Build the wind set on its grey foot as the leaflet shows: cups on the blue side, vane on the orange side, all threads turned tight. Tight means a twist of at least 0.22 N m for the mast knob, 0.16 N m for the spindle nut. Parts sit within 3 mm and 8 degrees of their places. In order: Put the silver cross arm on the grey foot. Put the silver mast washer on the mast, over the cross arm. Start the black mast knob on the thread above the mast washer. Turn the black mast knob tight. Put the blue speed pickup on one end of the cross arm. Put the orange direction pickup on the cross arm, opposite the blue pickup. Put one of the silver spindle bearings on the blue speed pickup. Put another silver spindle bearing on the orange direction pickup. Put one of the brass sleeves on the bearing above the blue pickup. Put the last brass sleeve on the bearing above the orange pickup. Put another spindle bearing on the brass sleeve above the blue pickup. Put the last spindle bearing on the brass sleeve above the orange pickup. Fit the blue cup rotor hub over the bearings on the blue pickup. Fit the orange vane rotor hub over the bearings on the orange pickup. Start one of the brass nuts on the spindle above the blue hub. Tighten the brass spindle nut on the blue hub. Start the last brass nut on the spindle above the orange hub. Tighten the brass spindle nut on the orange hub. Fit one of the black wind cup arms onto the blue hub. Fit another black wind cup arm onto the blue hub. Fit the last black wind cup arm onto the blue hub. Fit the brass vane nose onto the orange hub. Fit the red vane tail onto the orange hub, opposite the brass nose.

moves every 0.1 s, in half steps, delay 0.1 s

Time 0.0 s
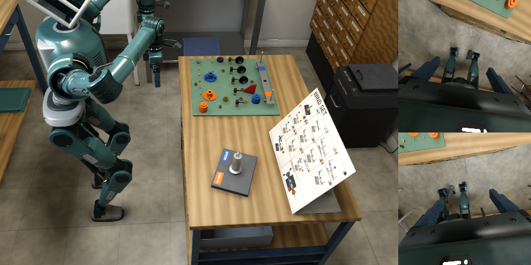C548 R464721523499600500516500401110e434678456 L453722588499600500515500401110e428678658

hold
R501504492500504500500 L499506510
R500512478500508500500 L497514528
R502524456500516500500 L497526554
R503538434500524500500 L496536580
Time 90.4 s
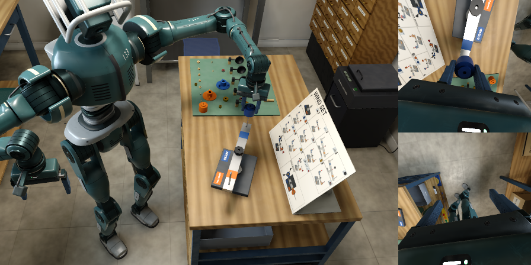C548 R396725392500600500402500481110e327699401 L555738494500600500405500530041e531683566

hold
L503508510
L506514523
L507518529
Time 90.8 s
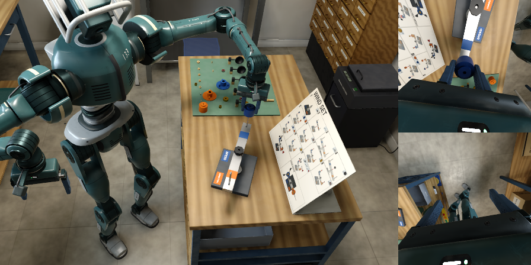C548 R396725391500600500402500481110e327699401 L555740496500600500405500531041e531683567

L505516527
L502514516
L501510506
L500510500
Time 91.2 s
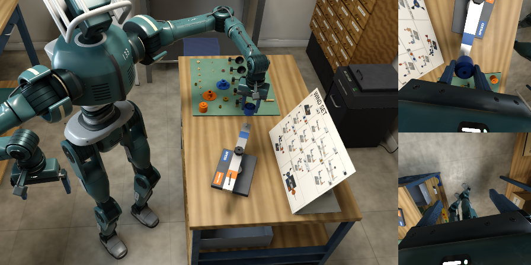C548 R396725392500600500402500481110e327699401 L556743500500600500405500531041e529685570

L500512500
L500512500
L500508500
L500504500
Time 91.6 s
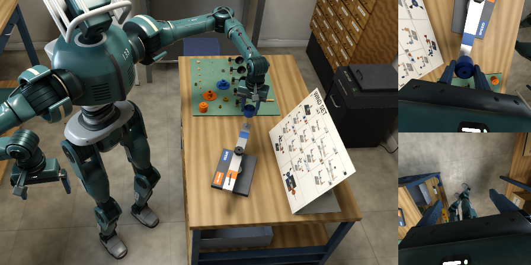C548 R396725392500600500402500481110e327699401 L556745500500600500405500531041e530685570

L500502500
hold
hold
L500514500
L500532500
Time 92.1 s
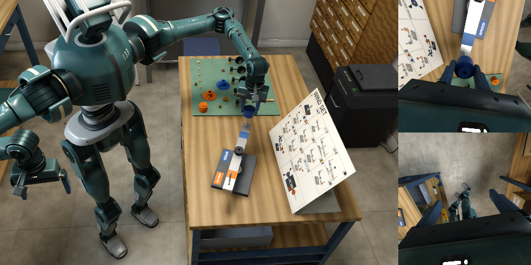C548 R396725392500600500402500481110e327699401 L556745500500600500405500531041e530686570

L500548500
L500554500
L500554500
L500552500e502510496
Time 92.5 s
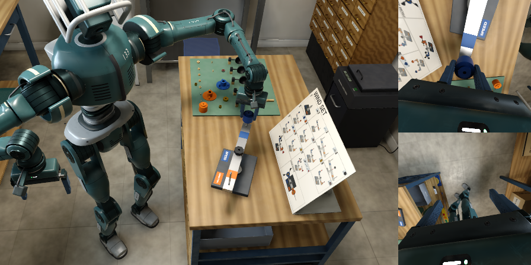C548 R396725392500600500402500481110e327699401 L556755500500600500405499531041e530689569

L500540500e504506496
L500524500e502502498
L500510500
L500502500500500500512
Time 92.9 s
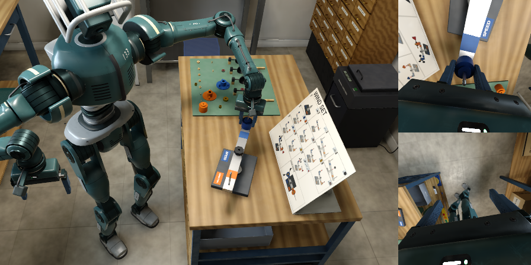C548 R396725392500600500402500481110e327699401 L556763500500600500405500531041e530690568

hold
hold
hold
hold
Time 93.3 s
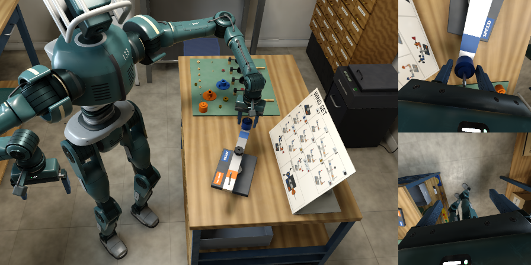C548 R396725392500600500402500481110e327699401 L556763500500600500405500531053e530690568

hold
L500482500
L500462500
L498436504
L491422511500500500503
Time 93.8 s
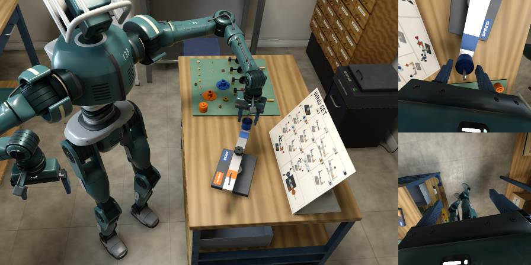C548 R396725392500600500402500481110e327699401 L556756500500600500405500531053e530688570

L477420528
L463434549
L449472565500500500500
L442512573
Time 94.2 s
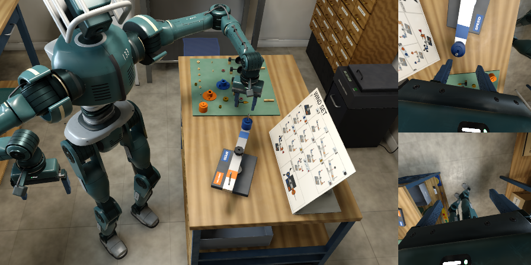C548 R396725392500600500402500481110e327699401 L549743509500600500405500531056e524686581

L442544575
L445558571
L445562571
L445560569
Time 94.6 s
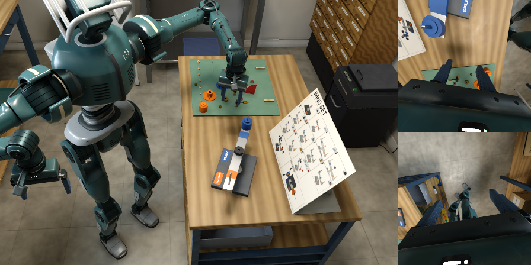C548 R396725392500600500402500481110e327699401 L537753524500600500405500531056e513690595

L445560569
Re500502500 L445560569e430510553
L445560571e427508549
L445560569e425502545
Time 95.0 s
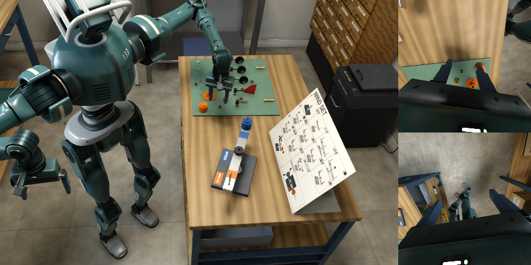C548 R396725392500600500402500481110e327699401 L526766539500600499405500531056e498692607

L445560569502500500500e432494535
L449556565e435488532
L459544552e446490521
L472530535
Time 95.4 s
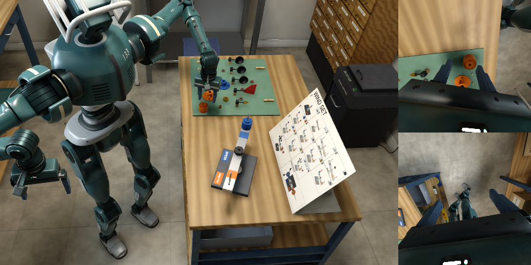C548 R396725392500600500402500481110e327699401 L515777552500600500405500530056e485690613

L486516517
hold
L500500502
hold
L500502500
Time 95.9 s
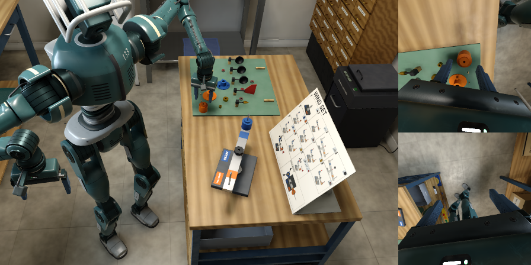C548 R396725392500600500402500481110e327699401 L513779554500600500405500530056e483689614

L500518500
L500536502
L502550502
L502556502e546498481
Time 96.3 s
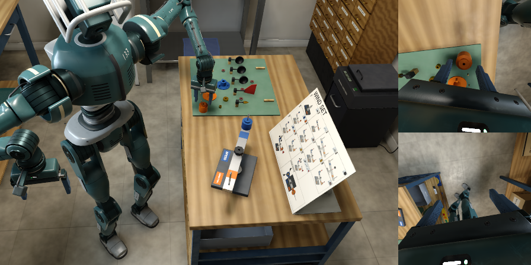C548 R396725392500600500402500481110e327699401 L513785555500600500405500530056e488690612

L502548500e542496478
L500532500e532498483
L498514498e515500491
Le504500496
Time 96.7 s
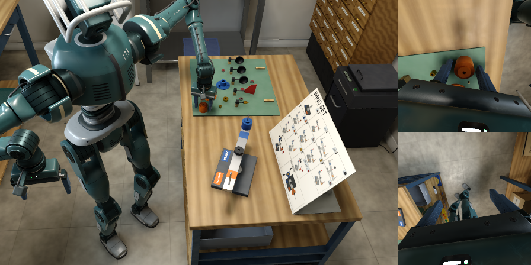C548 R396725392500600500402500481110e327699401 L513793555500600500405500530056e495689609

L500500500
hold
L500500500500500500460
L500500500500500500460
L500500500500500500460
L500500500500500500460
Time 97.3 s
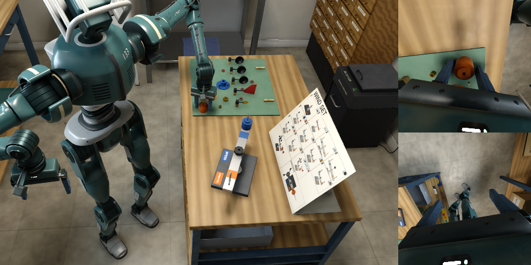C548 R396725392500600500402500481110e327699401 L513793555500600500405500530043e495689609

L500500500500502500490
L500500500500502500490
L500500500500500500490
hold
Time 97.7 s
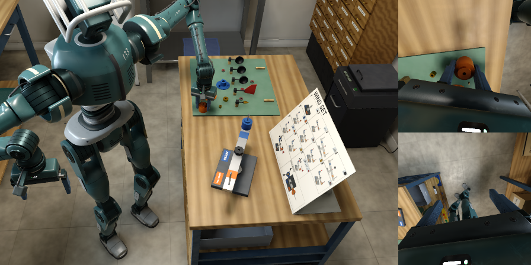C548 R396725392500600500402500481110e327699401 L513793555500600500405500531041e495689609

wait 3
L502482496
L505460488
L518446462
L533442433
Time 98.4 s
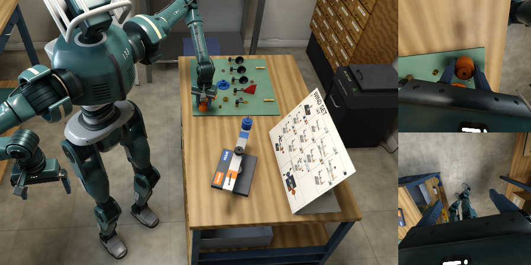C548 R396725392500600500402500481110e327699401 L514788553500600500405500531041e493689610

L543440416500500500500
L543442412
L543442412
L541442412
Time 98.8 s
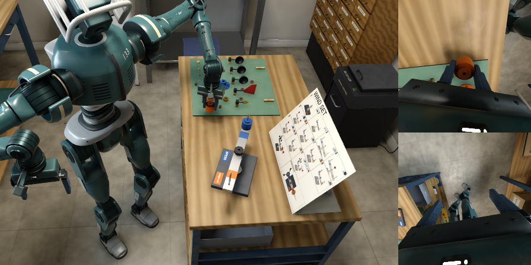C548 R396725392500600500402500481110e327699401 L523775536500600500405500531041e507691601

L539442409
L535442409
L531442409
L529444406498500500500
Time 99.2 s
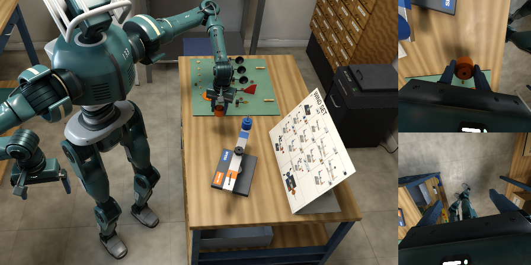C548 R396725392500600500402500481110e327699401 L531763517500600500405500531041e520690587

Re500498500 L526448402e553480415
L522456400
L519462395500500500500
L513468393
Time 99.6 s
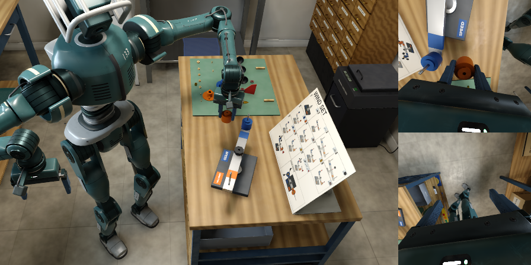C548 R396725392500600500402500481110e327699401 L536753497500600500405500531041e531687568

L507470392
L503470392
L503470392e512482397
L501470392e504482396
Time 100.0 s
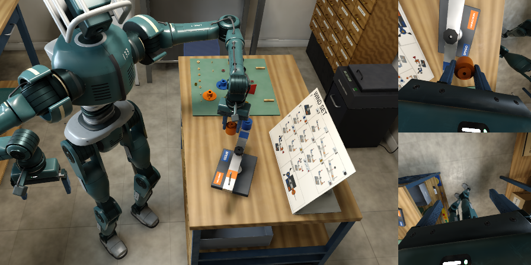C548 R396725392500600500402500481110e327698401 L537747474500600501405500531041e535684546

L499470391e496484397
L493472391e488488394
L489472390e481488394
L483476392e473492393
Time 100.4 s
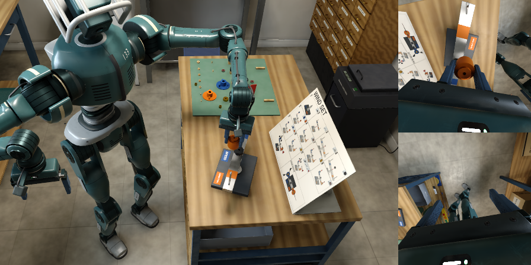C548 R396725392500600500402500481110e327699401 L537741451500600501405500531041e533681523

L479486391e464500396
L478494397e456500395
L480500418
L488500442498500500500
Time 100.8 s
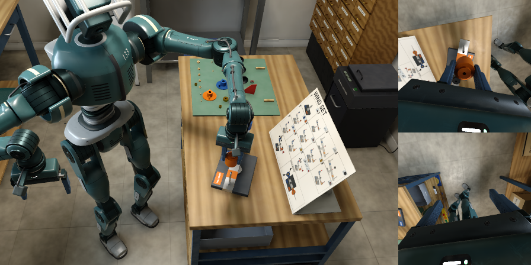C548 R396725392500600500402500481110e327699400 L532738429500600501405500531041e525681502

L495502471
hold
hold
hold
